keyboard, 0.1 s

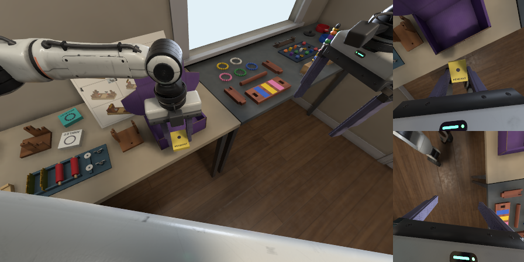R 313 292 272, 0 100 0, -25 0 97, 128. L -54 411 261, 1 100 0, 97 -1 25, 51. Base. Head 8 55. Camera 1354, 0 82 58, 100 0 0

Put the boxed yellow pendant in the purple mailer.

L> x3 B 15 0 2.8
